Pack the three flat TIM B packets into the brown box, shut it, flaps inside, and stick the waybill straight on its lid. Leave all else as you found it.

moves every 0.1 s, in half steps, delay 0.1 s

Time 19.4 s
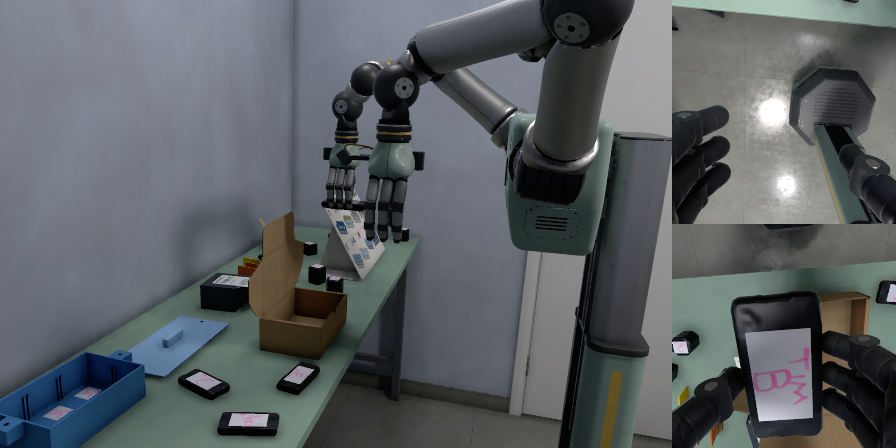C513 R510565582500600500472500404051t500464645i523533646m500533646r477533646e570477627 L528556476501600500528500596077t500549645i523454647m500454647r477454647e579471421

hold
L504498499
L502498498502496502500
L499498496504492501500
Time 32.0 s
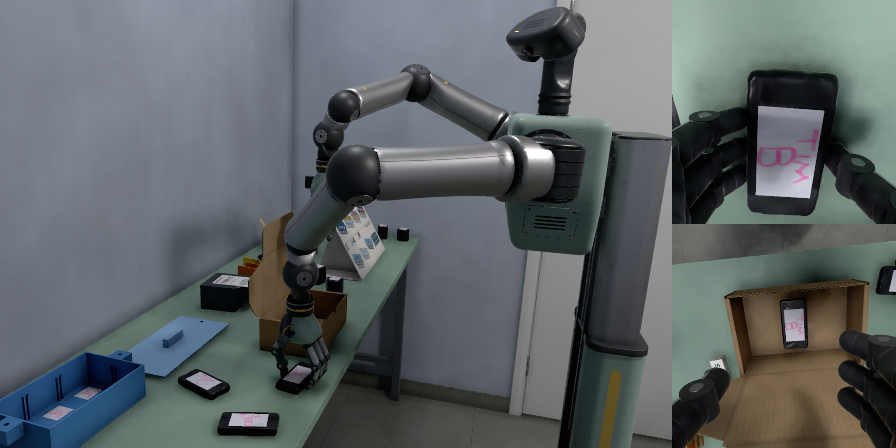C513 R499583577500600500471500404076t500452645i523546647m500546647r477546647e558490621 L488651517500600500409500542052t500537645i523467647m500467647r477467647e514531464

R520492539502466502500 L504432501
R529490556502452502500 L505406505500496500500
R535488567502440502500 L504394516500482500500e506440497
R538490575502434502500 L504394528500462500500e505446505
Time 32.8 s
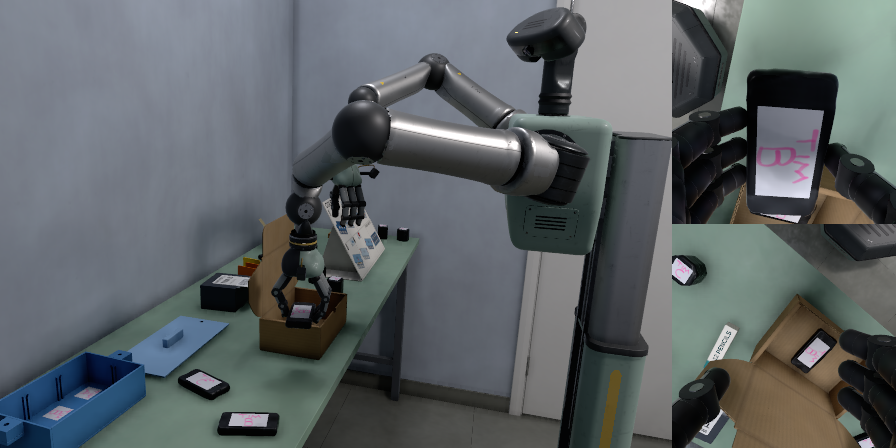C513 R511579604497600502549503413076t500452645i523546647m500546647r477546647e573482639 L488615526500600501400500500051t500536645i523467647m500467647r477467647e515514462

R536490573502432502500e547506553 L507460560500438500500e496484553
R536490573502432502500e547514553 L508470566500438500500e498480563
R532488566502440502500e544512546 L507478572500438500500e497490571
R526490553502452502500 L508488576500438500500e499490575
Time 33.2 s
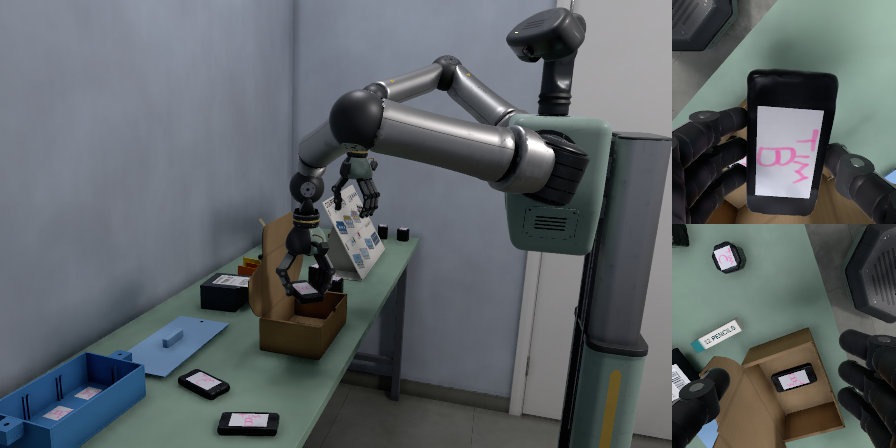C513 R517577620495600502585506448076t500452645i523546647m500546647r477546647e585482651 L489608540500600500411500454051t500536645i523467647m500467647r477467647e514510473

R520494537502464502500 L508496580502436500500e501500583
R514496522502478500500 L507500582502436500500e503510583
R505496509502490500500 L508504580500440500500e507510586
L507504574500446500500e511510581
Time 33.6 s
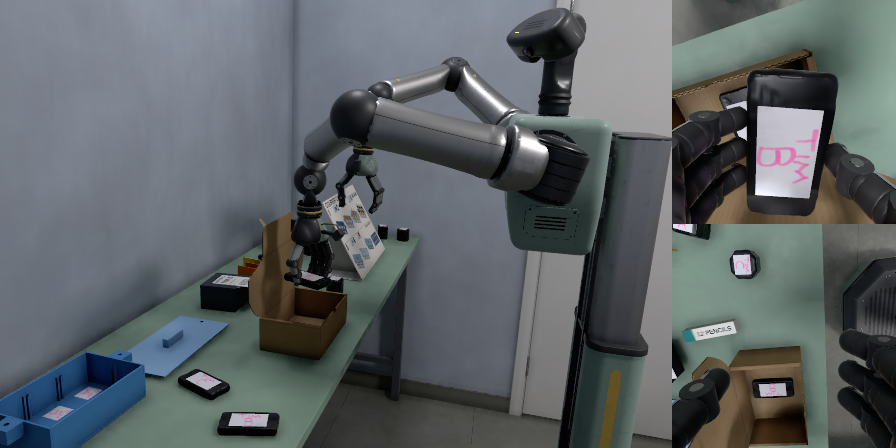C513 R521576628494600501595506469076t500452645i523546647m500546647r477546647e592482657 L490607558500600500442500418051t500536645i523467647m500467647r477467647e514510490

R502498498 L507502560502456500500e510514563
L506502540502470500500
L503500520500482500500
hold
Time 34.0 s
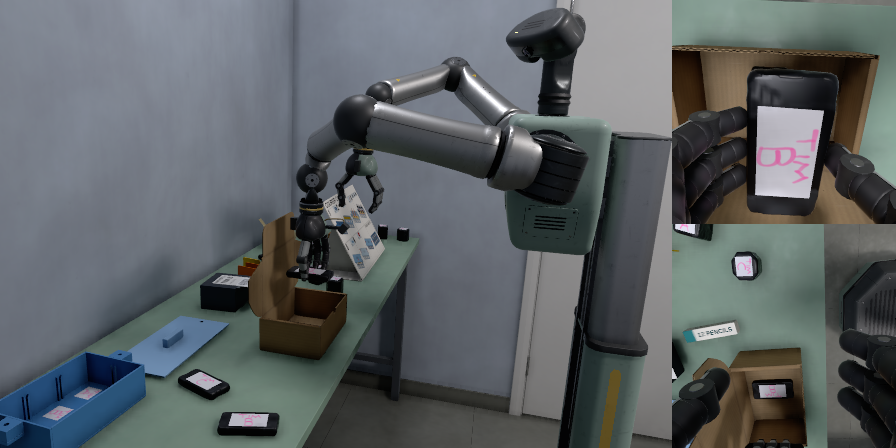C513 R521576629493600502595507470076t500452645i523546647m500546647r477546647e592482657 L491608570500600500468500405051t500536645i523467647m500467647r477467647e516512503

R501498496500498500500
hold
hold
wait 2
R501498496 L501498494
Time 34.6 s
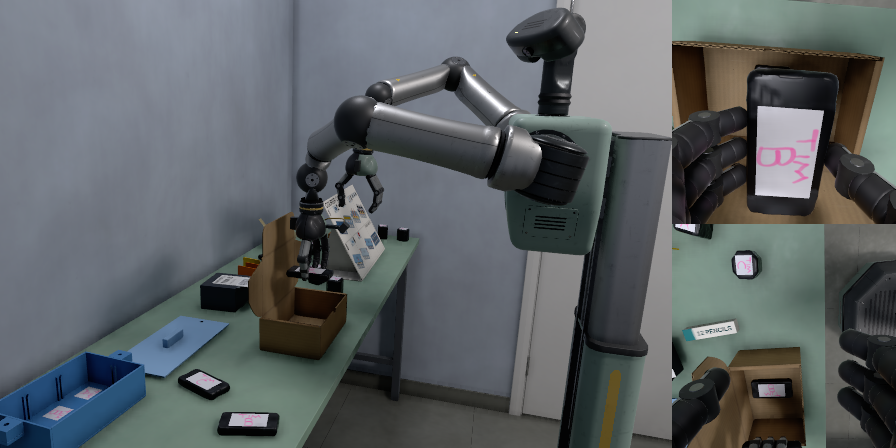C513 R521576628494600502595507470076t500452645i523546647m500546647r477546647e592482657 L491608571500600500470500405051t500536645i523467647m500467647r477467647e516512505

R501496494
hold
hold
hold
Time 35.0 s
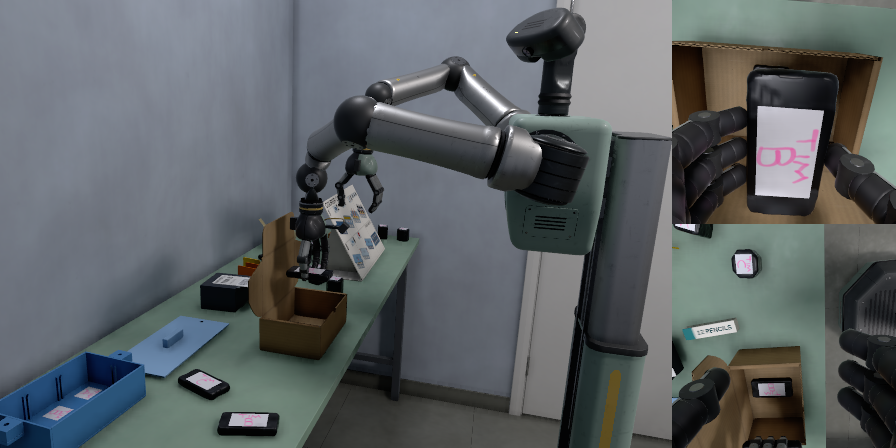C513 R520576628494600502595507470076t500452645i523546647m500546647r477546647e592482657 L491608570500600500470500405051t500536645i523467647m500467647r477467647e516512504

L495518505
L490540512
L486562516
L483574519
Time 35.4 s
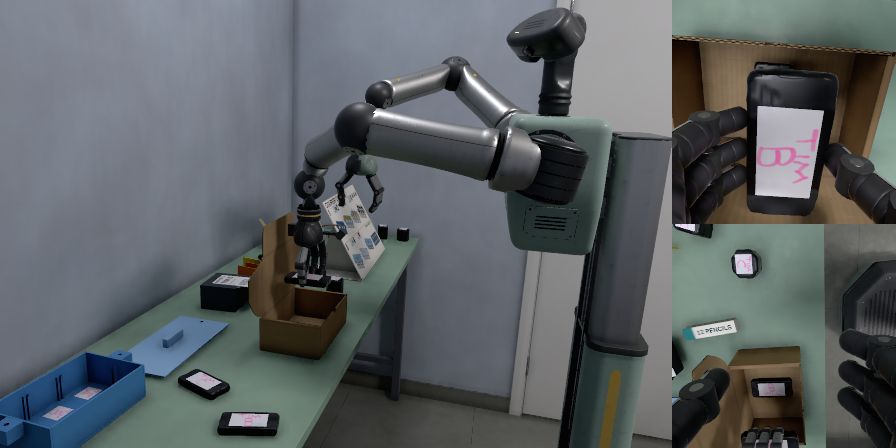C513 R521576628493600502595507470076t500452645i523546647m500546647r477546647e592482657 L489614572500600500470500405051t500536645i523467647m500467647r477467647e516515507

L486576514
R504498497 L493574505
L496570501
L498562498
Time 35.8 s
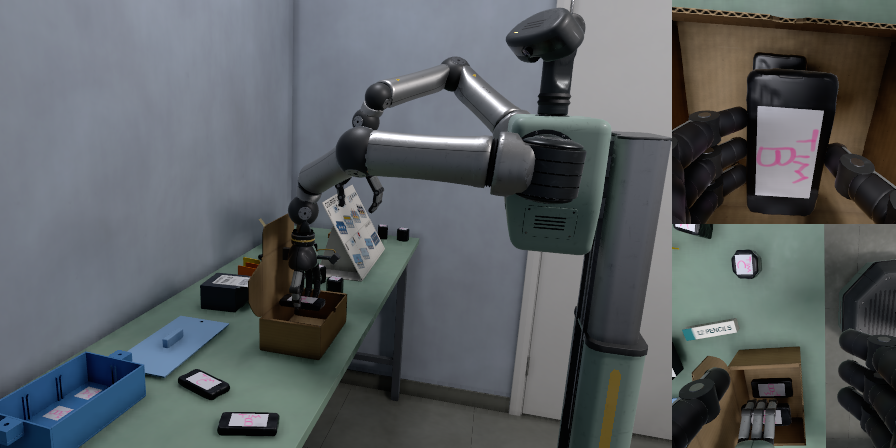C513 R521576628494600502595507470076t500452645i523546647m500546647r477546647e592482657 L486631575501600499470500405051t500536645i523467647m500467647r477467647e517527514

L500552498
L500540498
L500532498e510520513
L501526496
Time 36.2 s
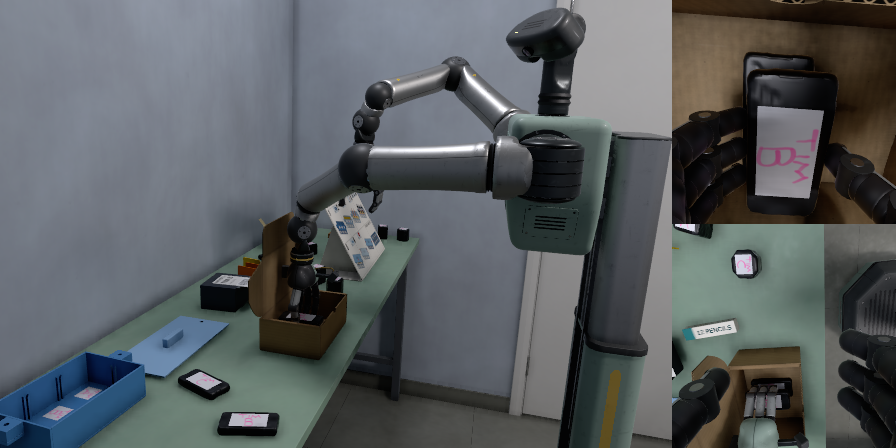C513 R521576628494600502595507470076t500452645i523546647m500546647r477546647e592482657 L485642576500600500470500405051t500536645i523467647m500467647r477467647e519535517

L504514497
hold
hold
Lt500490499i500506499m500506499r500506499
Lt500497500i500502500m500502500r500502500
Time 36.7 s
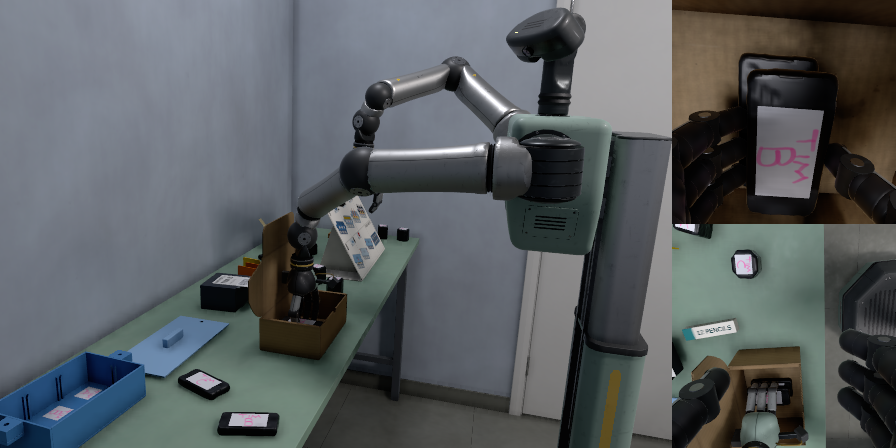C513 R521576628494600502595507470076t500452645i523546647m500546647r477546647e592482657 L486645575500600500470500405051t500536645i523467647m500467647r477467647e520537518

Lt500501500i500499500m500499500r500499500
hold
Li500499500m500499500r500499500
Lt500501500i500499500m500499500r500499500
Lt500503500i500497500m500497500r500497500
Lt500507500i500492500m500492500r500492500
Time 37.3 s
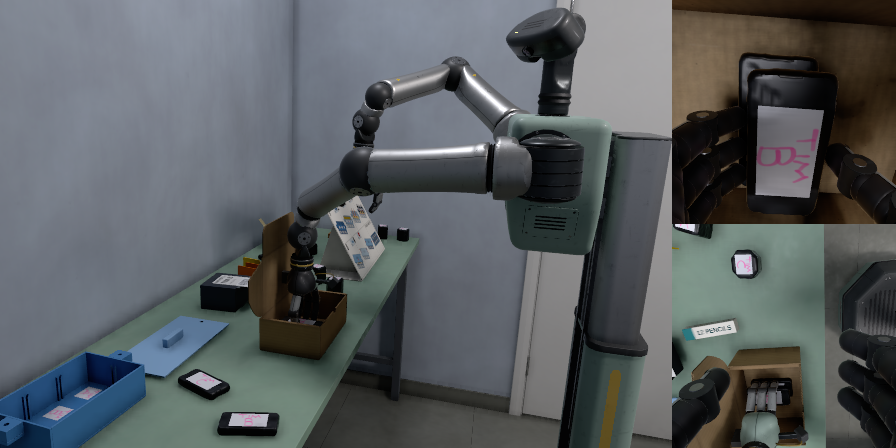C513 R521576628494600502595507470076t500452645i523546647m500546647r477546647e592482657 L486645576500600500470500405055t500539645i523466647m500466647r477466647e520537518

Lt500509500i500490500m500490500r500490500
Lt500508500i500490500m500490500r500490500
Lt500505500
hold
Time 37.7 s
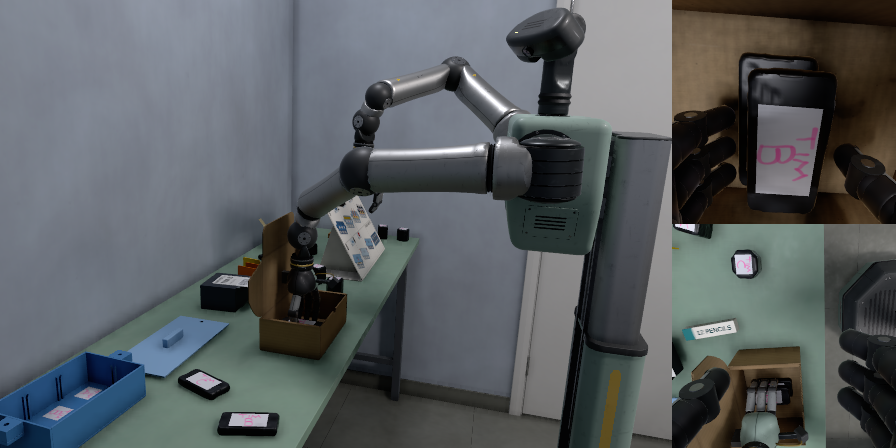C513 R521576628494600502595507470076t500452645i523546647m500546647r477546647e592482657 L486645576500600500470500405072t500546645i523457647m500457647r477457647e520537518

L501494496t500501500
L503472495
L504446497
L504424497
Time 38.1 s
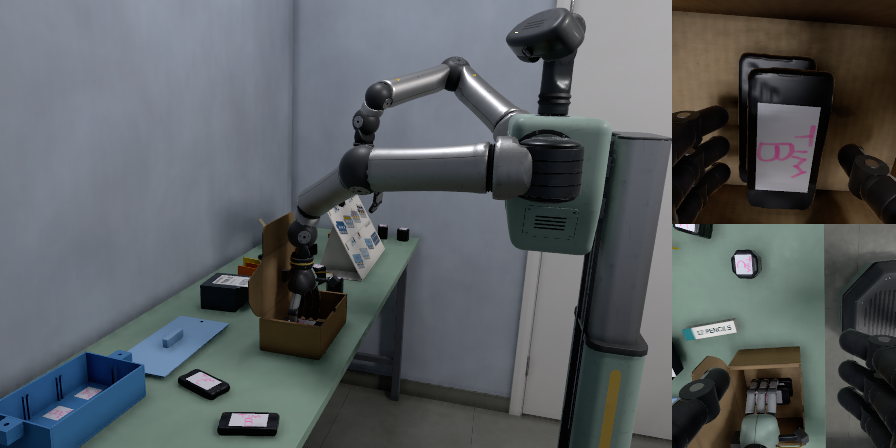C513 R521576628494600502595507470076t500452645i523546647m500546647r477546647e592482657 L486643575500600500470500405077t500548645i523454647m500454647r477454647e519536517

L503408495
L504404485
L508406470e490438461
L510406450e489434441
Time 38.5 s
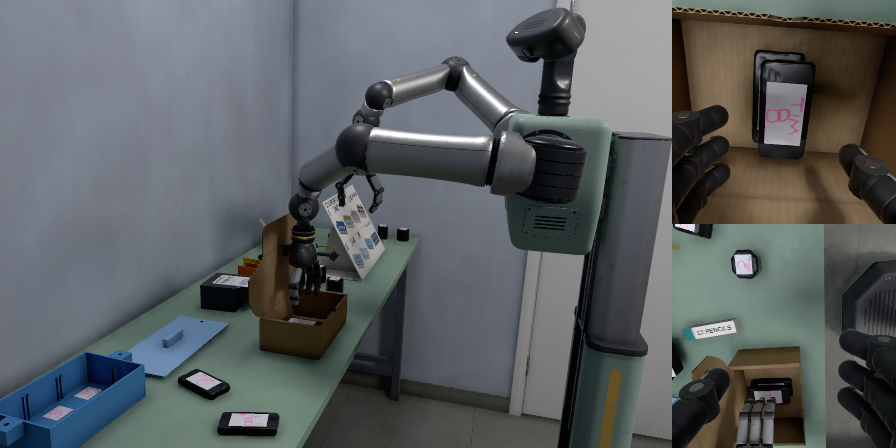C513 R521576628494600502595507470076t500452645i523546647m500546647r477546647e592482657 L486625574500600500470500405077t500548645i523454647m500454647r477454647e517524512

L511412427500498500500e488440421
L505426402500494500500e491442404
L498442385500490498500e499444399
L491464374500486498500e502464394
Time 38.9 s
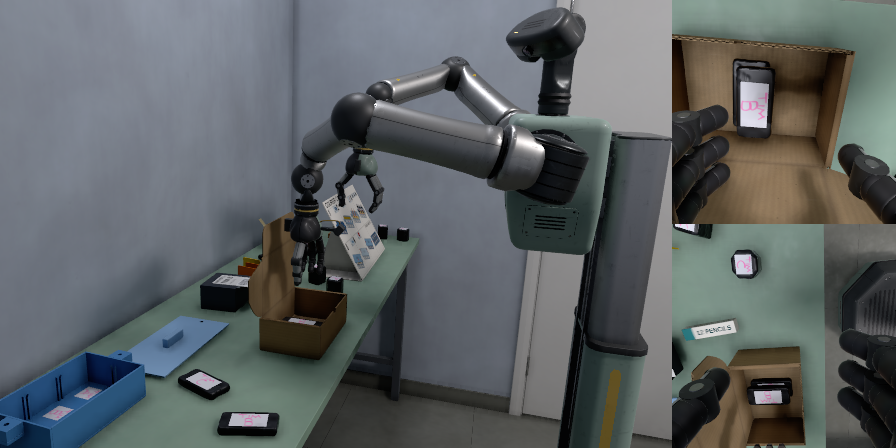C513 R521576628494600501595507470076t500452645i523546647m500546647r477546647e592482657 L488606560499600500472500404077t500548645i523454647m500454647r477454647e515509494

L482484373500482498500e504486396
L478496374500480498500e509498399
L478500372500480500500e513504403
L476502374498482500500e518508406
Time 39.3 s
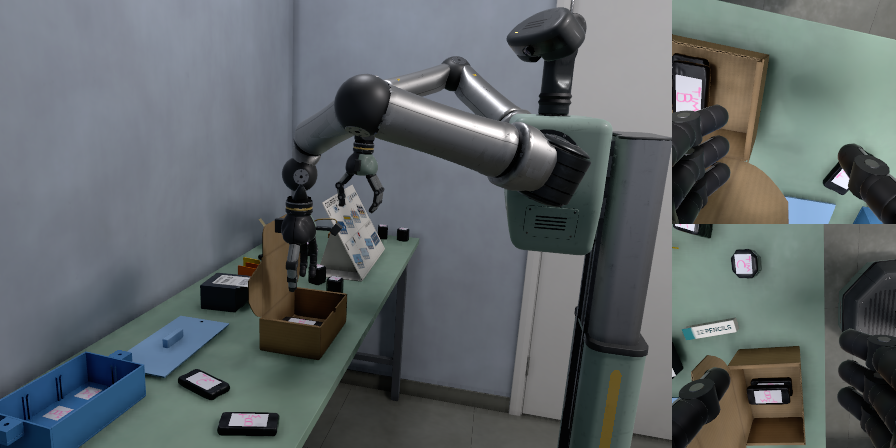C513 R521576628494600502595507470076t500452645i523546647m500546647r477546647e592482657 L485601532500600501484501401077t500548645i523454647m500454647r477454647e516504469

L478508372498482500500e521512414
L478516374500484500500e524516419
L477526376500486500500e525520427
L477540380500490500500e522534436
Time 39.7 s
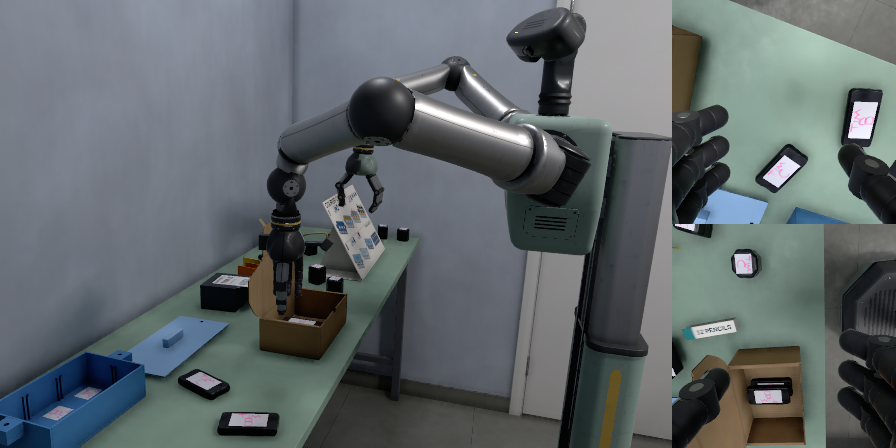C513 R521576628494600502595507470076t500452645i523546647m500546647r477546647e592482657 L480603505500600501498500400077t500548645i523454647m500454647r477454647e522506448

L481550390498494500500
L483556401
L485552419
L491540443
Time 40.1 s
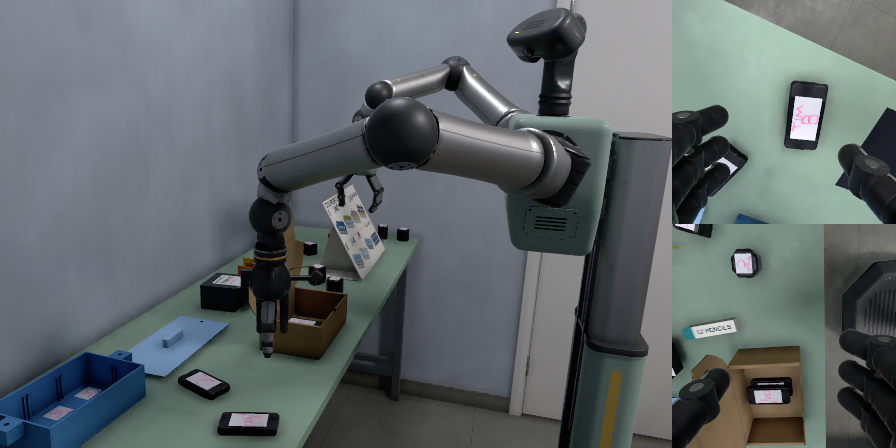C513 R520576627494600502595507470076t500452645i523546647m500546647r477546647e592482657 L475614480500600500503500400077t500548645i523454647m500454647r477454647e527514435

L496524464
L499510482
hold
hold
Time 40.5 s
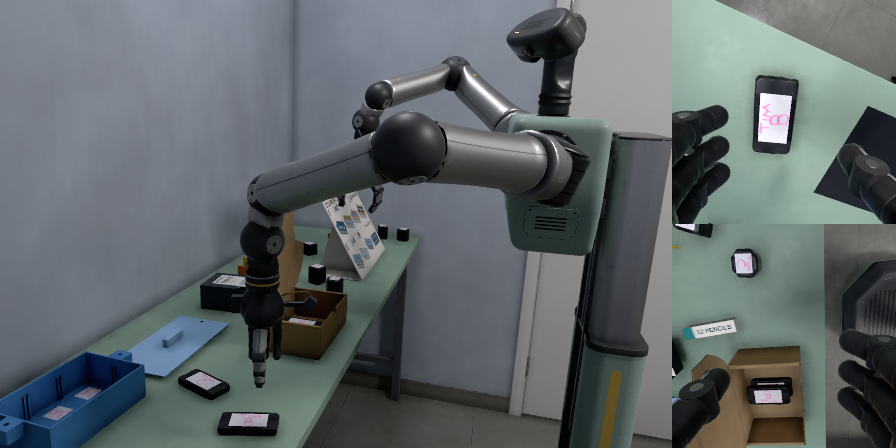C513 R520576627494600502595507470076t500452645i523546647m500546647r477546647e592482657 L474621470500600500503500400077t500548645i523454647m500454647r477454647e529517431

hold
hold
L502498502
L503498504
hold
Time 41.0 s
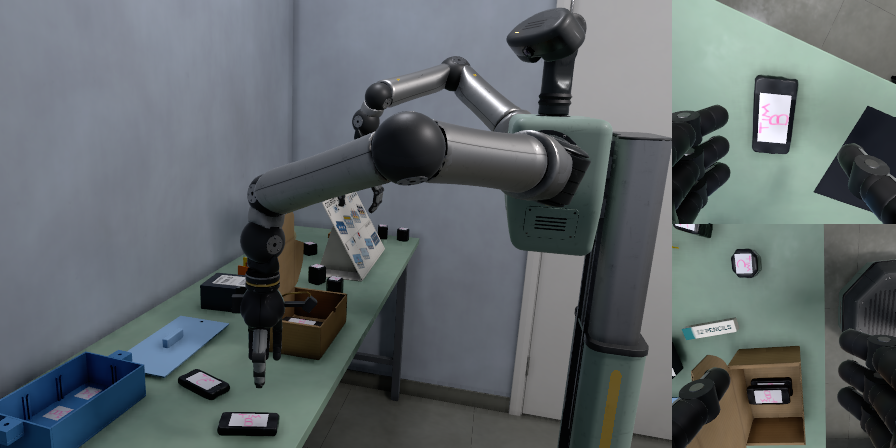C513 R520576627494600502595507470076t500452645i523546647m500546647r477546647e592482657 L474621471500600500503500400077t500548645i523454647m500454647r477454647e529517431

hold
L504498501
hold
L502500502
L494516503
L486536504500502500500e483530519
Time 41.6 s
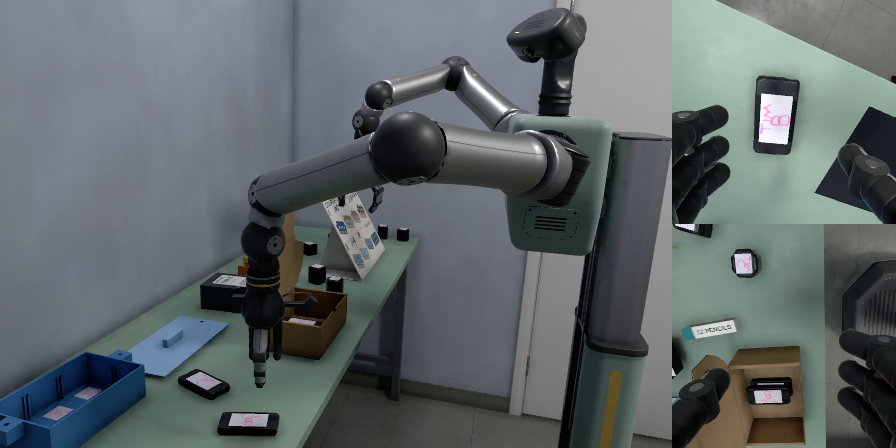C513 R521576627494600502595507470076t500452645i523546647m500546647r477546647e592482657 L473621471500600500503500400077t500548645i523454647m500454647r477454647e529517432

L479558507
L475572508500502500500
L479568507
L486558504500502502500
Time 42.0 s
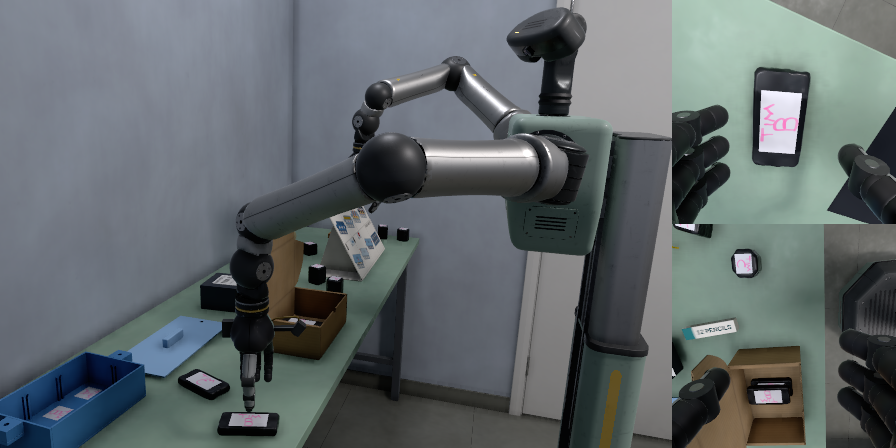C513 R520576627494600502595507470076t500452645i523546647m500546647r477546647e592482657 L468635472501600500501500400077t500548645i523454647m500454647r477454647e524525437

L494552503
L500550502
L502542500
L502532500
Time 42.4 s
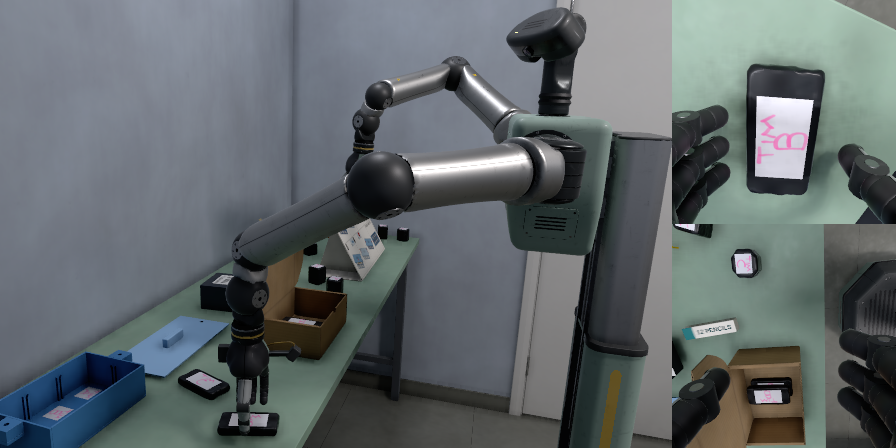C513 R521576627493600502595507470076t500452645i523546647m500546647r477546647e592482657 L467647473500600500501500400077t500548645i523454647m500454647r477454647e521532442

L502516500
hold
hold
hold
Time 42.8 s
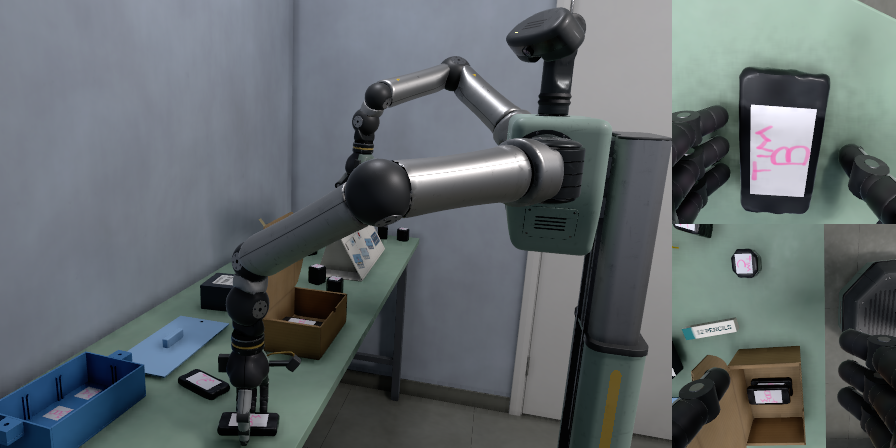C513 R520576628494600502595507470076t500452645i523546647m500546647r477546647e592482657 L467651473500600500501500400077t500548645i523454647m500454647r477454647e521535443

L502498502t500497500i500503500m500503500r500503500
Lt500493500i500506500m500506500r500506500
Lt500490500i500510500m500510500r500510500
Lt500489500i500511500m500511500r500511500
Lt500489500i500512500m500512500r500512500
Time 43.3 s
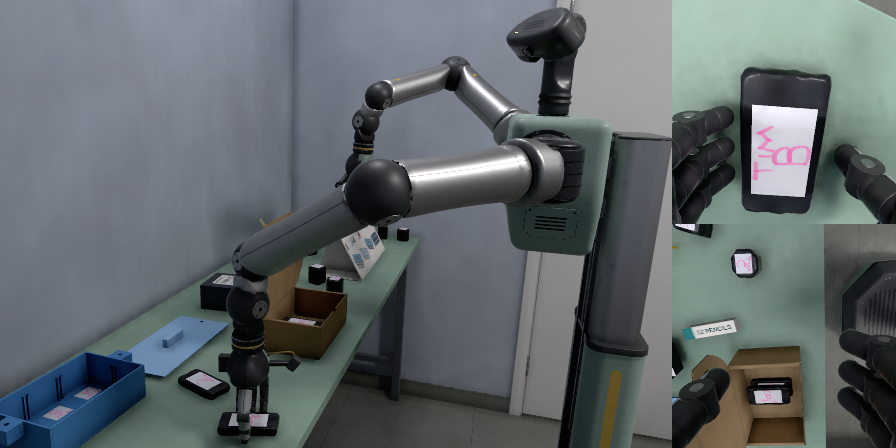C513 R520576628494600502595507470076t500452645i523546647m500546647r477546647e592482657 L467651473500600500501500400066t500543645i523459647m500459647r477459647e521535443

Lt500498500i500501500m500501500r500501500
Lt500494499i500503499m500503499r500503499
Lt500489498i500504499m500504499r500504499
Lt500486497i500507499m500507499r500507499
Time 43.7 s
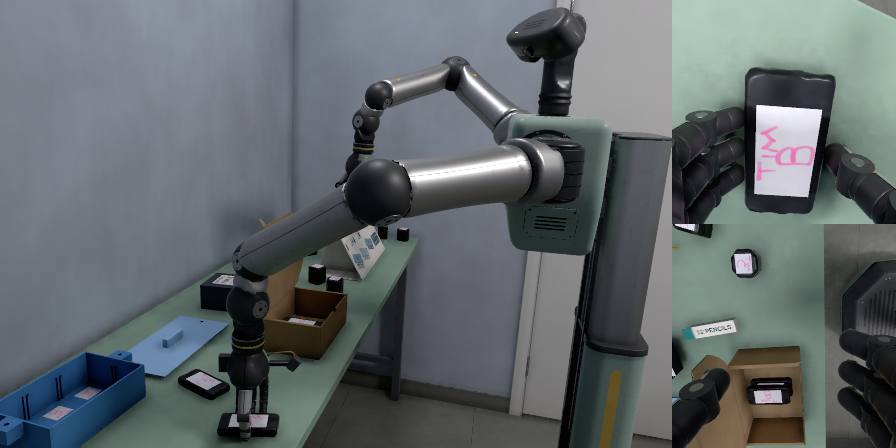C513 R521576627494600502595507470076t500452645i523546647m500546647r477546647e592482657 L467651473500600500501500400053t500537645i523466647m500466647r477466647e521535443

hold
L502484500t500487497i500508499m500508499r500508499
L502458500e500472498
L503430504
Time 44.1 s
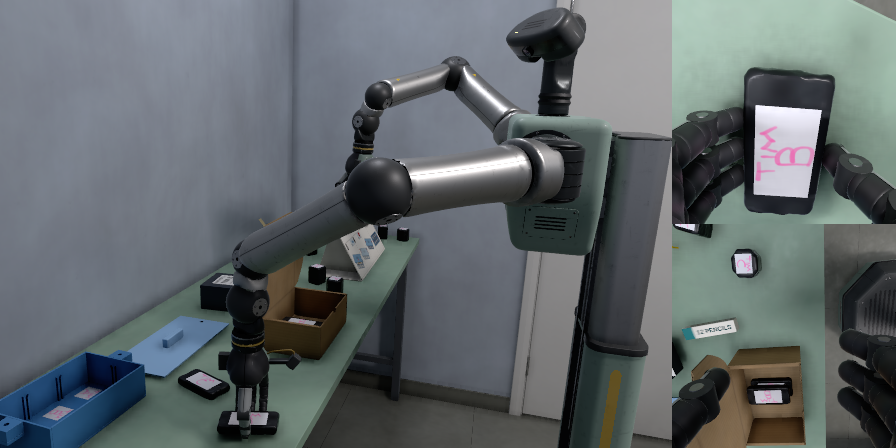C513 R520576627494600502595507470076t500452645i523546647m500546647r477546647e592482657 L467648473500600500501500400051t500535645i523466647m500466647r477466647e521534443

L505406509500502500500
L510394527500504500500
L516396550500506500500
L520406574500510498500
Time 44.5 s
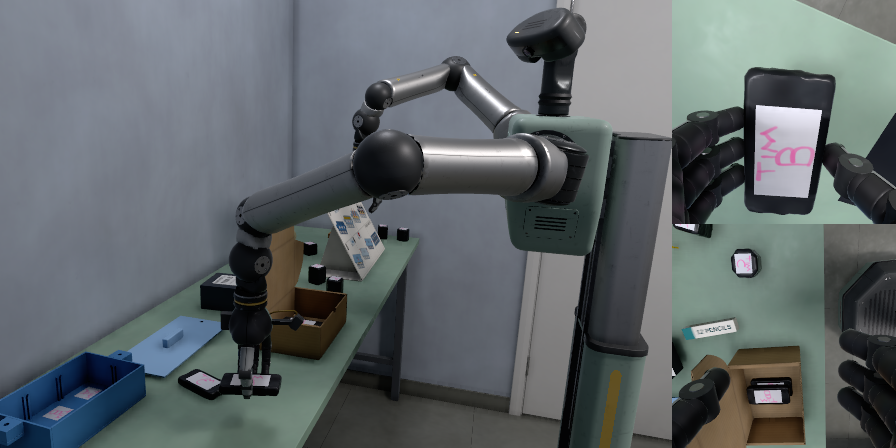C513 R521576627494600502595507470076t500452645i523546647m500546647r477546647e592482657 L468628477499600500499500400051t500535645i523466647m500466647r477466647e523524439

L524420587500512498500e486458539
L526434599500512498500e480462554
L529444609500512498500
L532456616500512500500
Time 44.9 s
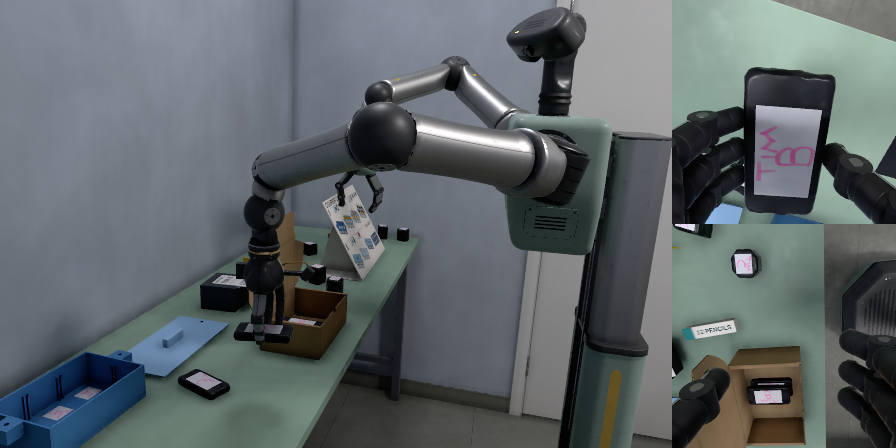C513 R520576628494600502595507470076t500452645i523546647m500546647r477546647e592482657 L472612497500600500490500401051t500535645i523466647m500466647r477466647e522514445

L533470618500512500500
L533484622500510500500e476490591
L533494622500508500500e479494598
L533498620500508500500e483502600
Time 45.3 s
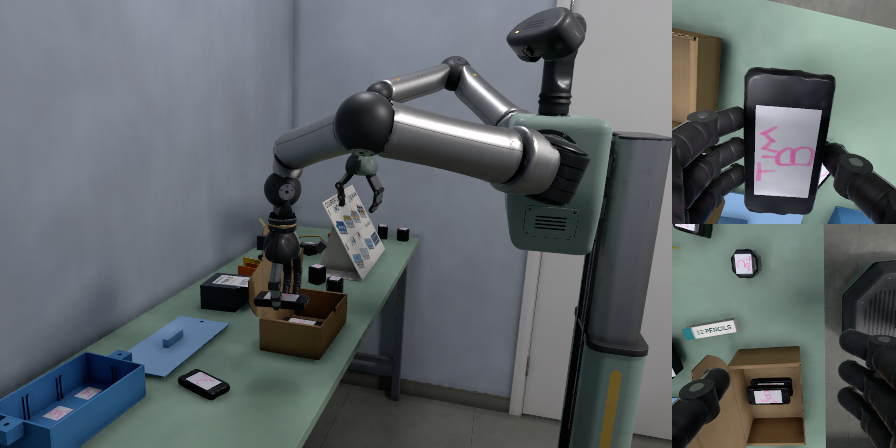C513 R521576628494600502595507470076t500452645i523546647m500546647r477546647e592482657 L478607523499600500482500402051t500535645i523466647m500466647r477466647e516511461

L533502620500510500500e490498607
L533502620502510500500e499490613
L533502620502508500500e506496614
L529502609500508500500e510506604
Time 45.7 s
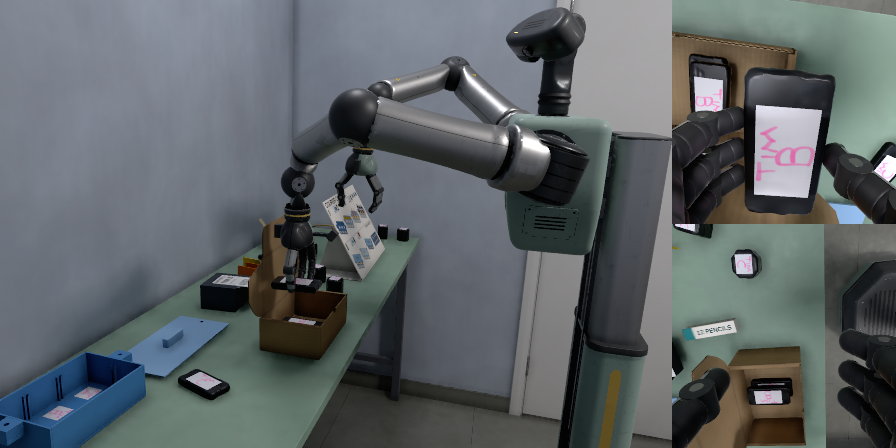C513 R520576628494600502595507470076t500452645i523546647m500546647r477546647e592482657 L484607550500600500475500403051t500535645i523466647m500466647r477466647e514509484

L527502593500508500500
L518500566
L512500539502502502500
L507500519
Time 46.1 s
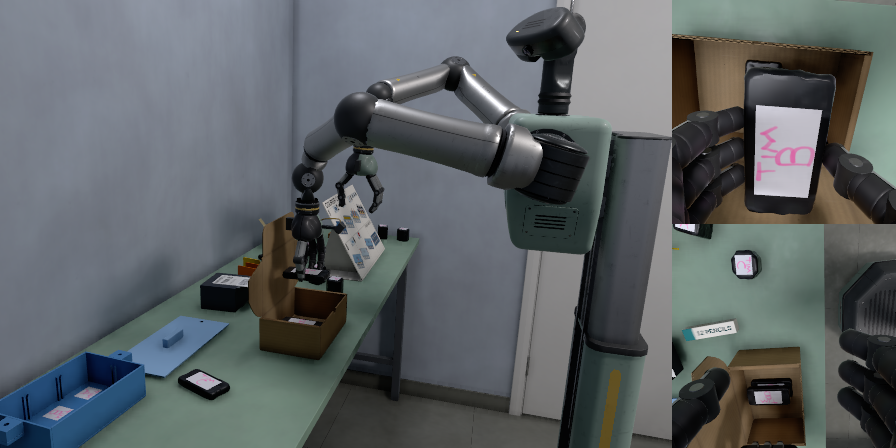C513 R521576628494600502595507470076t500452645i523546647m500546647r477546647e592482657 L489608569500600499471499404051t500535645i523466647m500466647r477466647e516511503

hold
hold
hold
hold
hold
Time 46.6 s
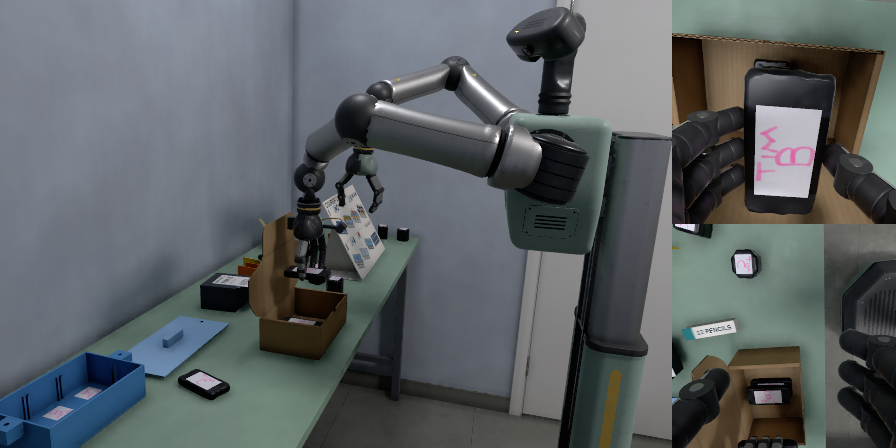C513 R521576628494600502595507470076t500452645i523546647m500546647r477546647e592482657 L489608571500600500471500404051t500535645i523466647m500466647r477466647e516511505

hold
L501498494
hold
hold
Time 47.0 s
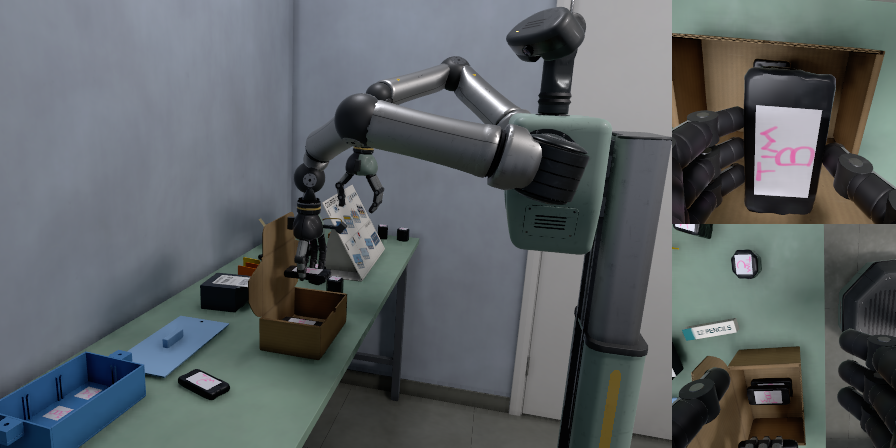C513 R521576628494600502595507470076t500452645i523546647m500546647r477546647e592482657 L489608570500600500471500404051t500535645i523466647m500466647r477466647e516511505

hold
L497520505
L494546513
L491570520
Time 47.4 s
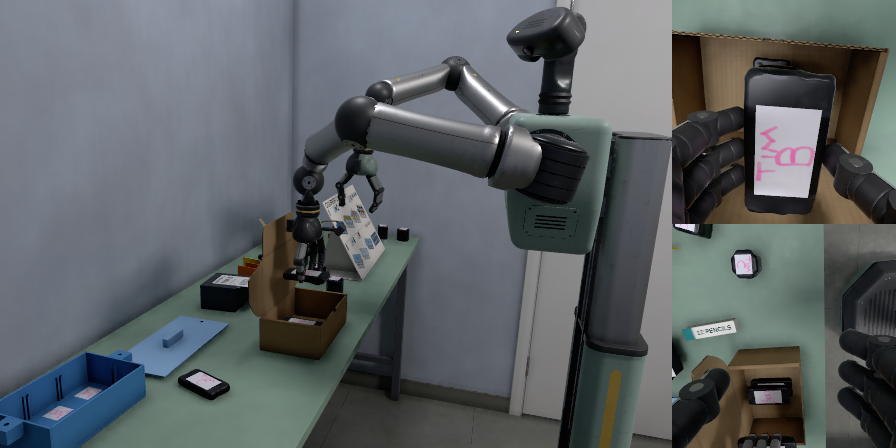C513 R521576628493600502595507470076t500452645i523546647m500546647r477546647e592482657 L488611571500600500471500404051t500535645i523466647m500466647r477466647e516512506

L489582518
L492584511
L494576503
L498560500
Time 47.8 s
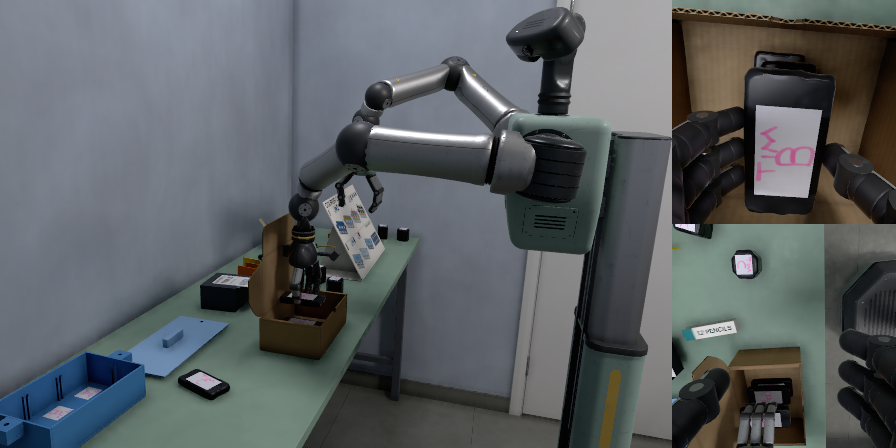C513 R520576628494600502595507470076t500452645i523546647m500546647r477546647e592482657 L486629575500600500471500404051t500535645i523466647m500466647r477466647e517525514

L499546496
L502536498e505520517
L502530498e506518515
L502516498
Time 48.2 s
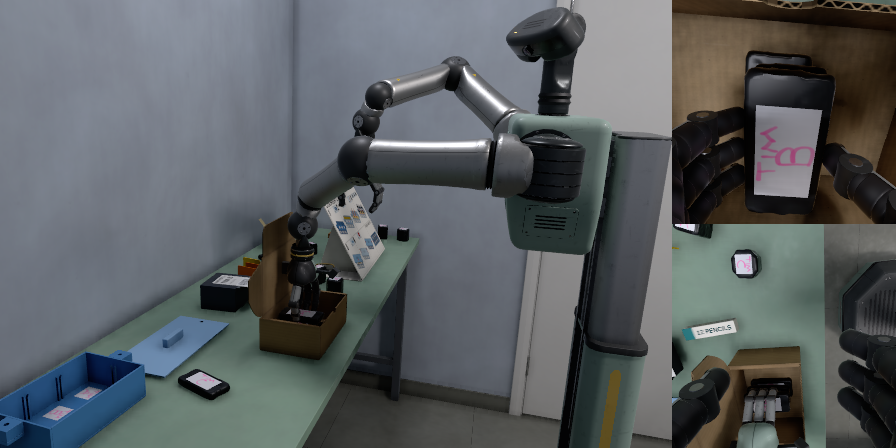C513 R521576628494600502595507470076t500452645i523546647m500546647r477546647e592482657 L486640575500600500470500404051t500535645i523466647m500466647r477466647e518532517

hold
hold
hold
Lt500493499i500504499m500504499r500504499
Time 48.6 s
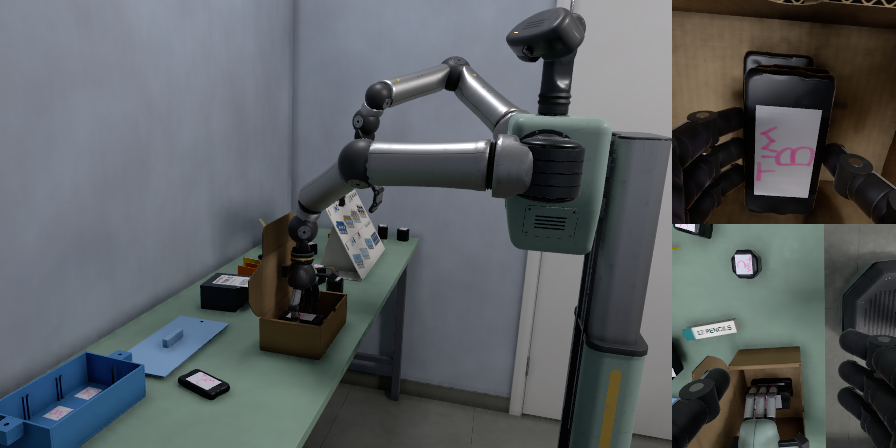C513 R521576628494600502595507470076t500452645i523546647m500546647r477546647e592482657 L486641575500600500470500404051t500535645i523466647m500466647r477466647e519533517

Lt500499500i500501500m500501500r500501500
Lt500501500i500499500m500499500r500499500
Li500499500m500499500r500499500
Lt500501500i500499500m500499500r500499500
Li500498500m500498500r500498500
Lt500505500i500495500m500495500r500495500
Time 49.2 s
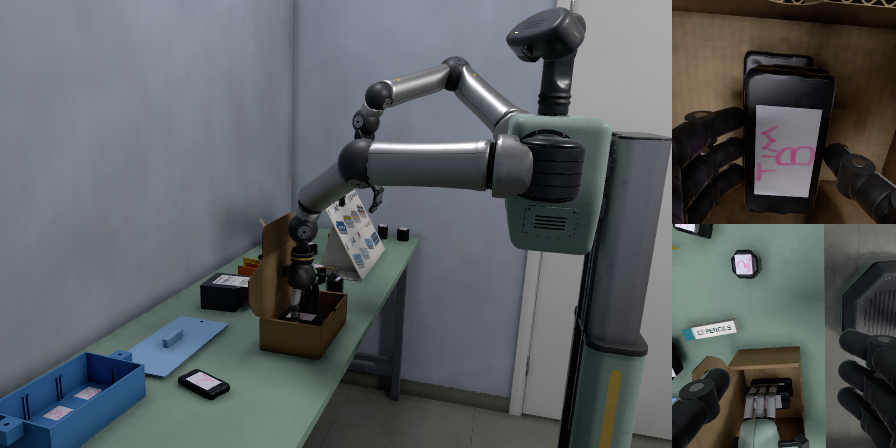C513 R521576628494600502595507470076t500452645i523546647m500546647r477546647e592482657 L486641575500600500471500404055t500538645i523465647m500465647r477465647e519533517

Lt500508500i500492500m500492500r500492500
Lt500510500i500490500m500490500r500490500
hold
hold
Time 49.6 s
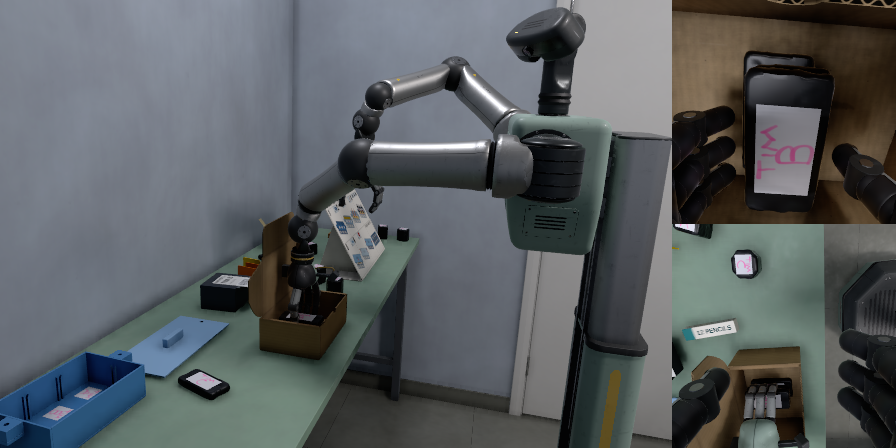C513 R521576628494600502595507470076t500452645i523546647m500546647r477546647e592482657 L486641575500600500471500404071t500545645i523456647m500456647r477456647e519533517

hold
R498498498 L502484498
R491498497 L502460498
R491498497 L504436497
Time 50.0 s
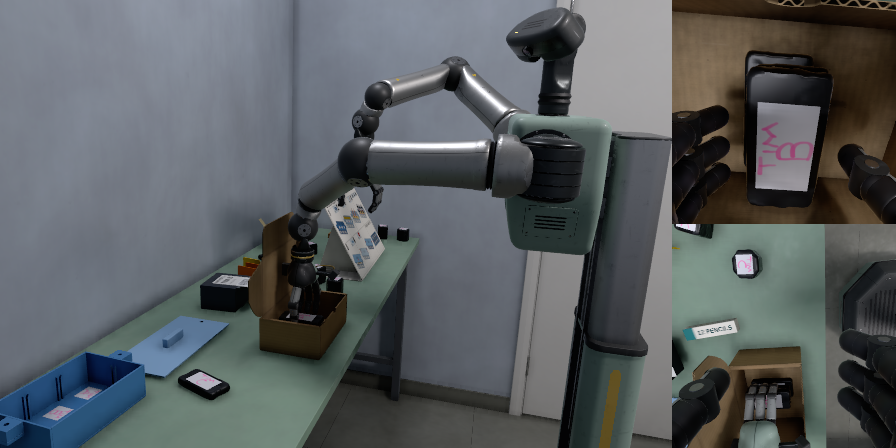C513 R520576628494600502595507470076t500452645i523546647m500546647r477546647e592482657 L486639575500600500470500404076t500548645i523454647m500454647r477454647e518532517

L503418495
L507406493
L512402488
L520396483e500434474
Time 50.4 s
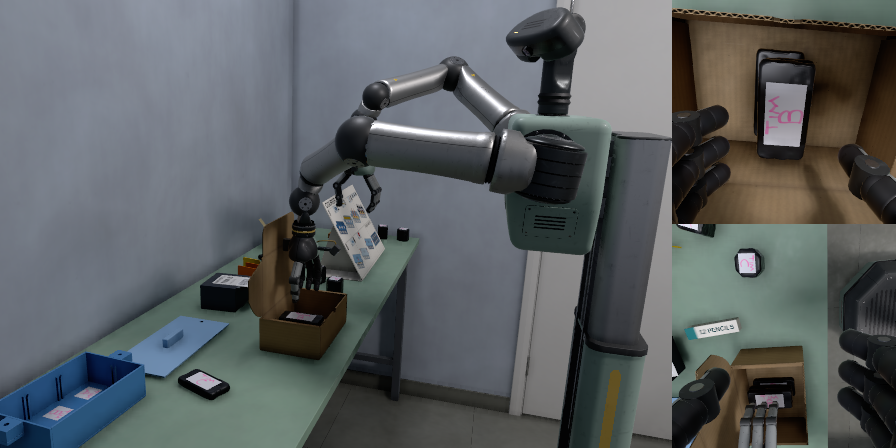C513 R519576628494600502595507470076t500452645i523546647m500546647r477546647e591482656 L486621575499600500470500404076t500548645i523454647m500454647r477454647e517522512

L525392476500502498500e503428469
L525386468500506498500e511414464
L524388458500512500500e516412459
L518400447498524500500e517424451
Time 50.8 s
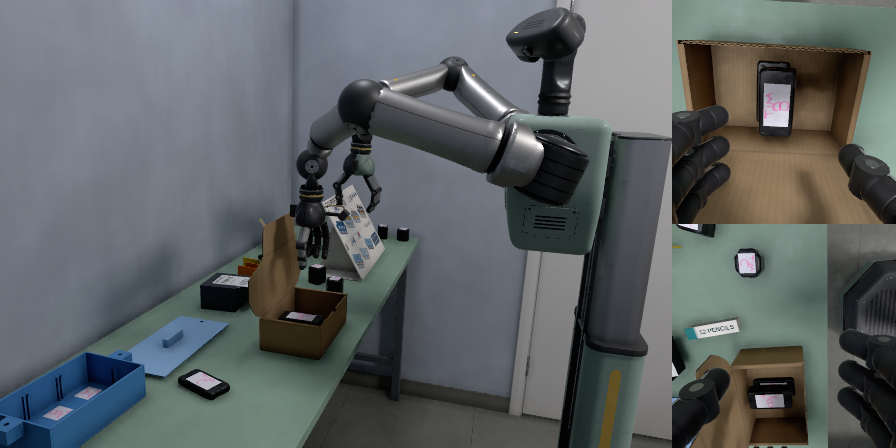C513 R519576628494600502595507470076t500452645i523546647m500546647r477546647e591482656 L491597569499600501467500405076t500548645i523454647m500454647r477454647e518505504

L509422438498538500500
L498450434498544500500
L492470434498548502500
L491484439498548502500
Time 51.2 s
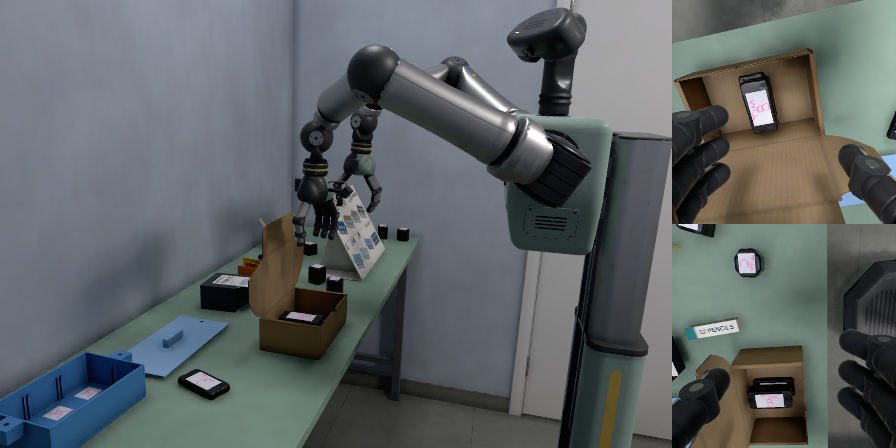C513 R519576628493600502595507470076t500452645i523546647m500546647r477546647e591482656 L492582556498600500442499418076t500548645i523454647m500454647r477454647e521491491

L489488441498548502500
L489490439498548502500
L489490441498548502500e512482460
L489492441498548502500e508488460
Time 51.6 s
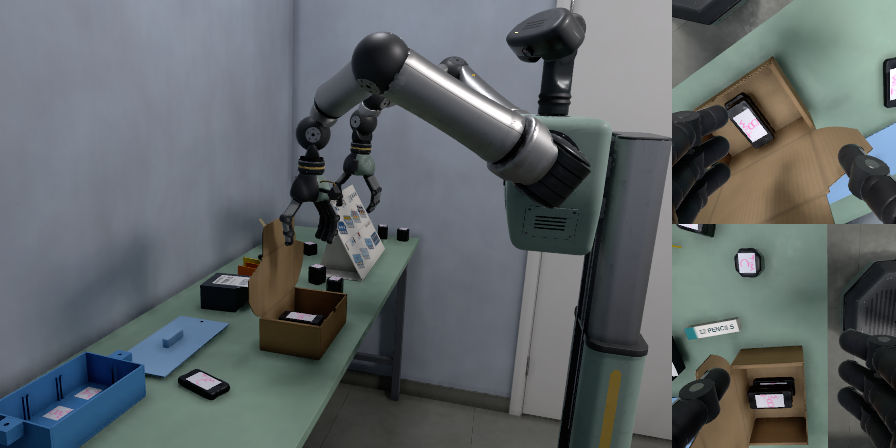C513 R519576628494600502595507470076t500452645i523546647m500546647r477546647e591482656 L489580543496600500416497445076t500548645i523454647m500454647r477454647e523487479

L489490441498548502500e505496457
L489490441498550502500
L489492441498550502500
L489490441498548502500
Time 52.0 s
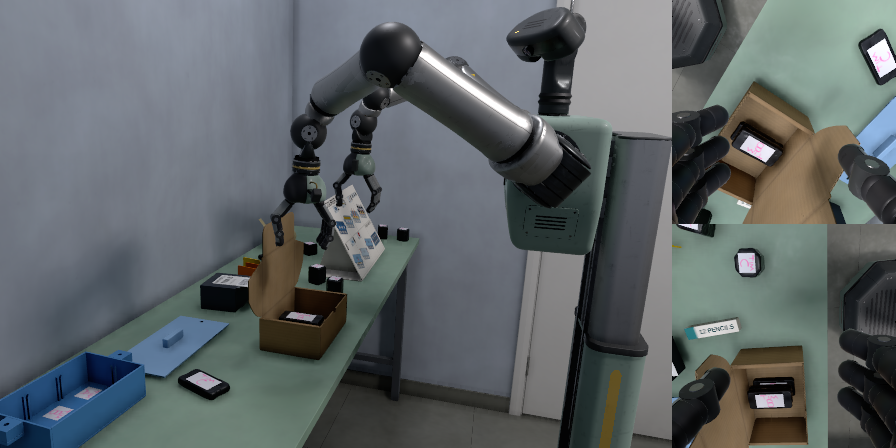C513 R519576628494600502595507470076t500452645i523546647m500546647r477546647e591482656 L487578531495600501402495480076t500548645i523454647m500454647r477454647e525484468

L489490441498548502500
L489490443498546502500
L490492449498542502500
L494494460498534502500
